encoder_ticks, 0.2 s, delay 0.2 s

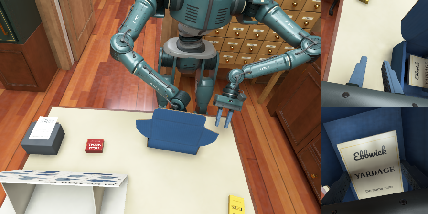R joints 71 25 -101 81 75 -68 -21, 478 -107 40, 1 1 -100, 99 -15 0, 94. L joints 78 36 -113 114 24 -60 99, 478 88 118, 62 -17 -77, -14 -98 10, 30. Torso joints 444. Base. Camera 1026 -233 809, -67 6 -74, 0 100 8
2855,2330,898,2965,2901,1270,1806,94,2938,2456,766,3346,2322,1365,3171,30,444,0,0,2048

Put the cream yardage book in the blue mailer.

2824,2312,893,2921,2885,1298,1791,110,2939,2456,766,3346,2322,1365,3171,30,444,0,0,2048
